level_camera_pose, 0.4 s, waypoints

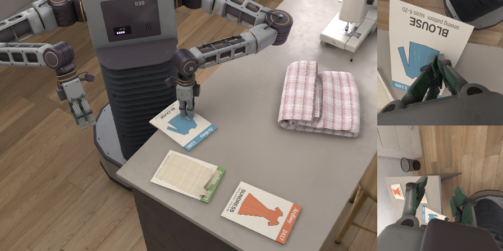R -405 1169 1066, 24 86 -44, -43 50 75, 67. L -73 1329 1236, -2 99 -11, 19 11 97, 3. Camera 1352, -4 75 66, 100 5 0
R399792516524586456457550575067 L482832559498599489519511597003

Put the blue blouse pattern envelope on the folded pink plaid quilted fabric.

L481828559498599489518511598043
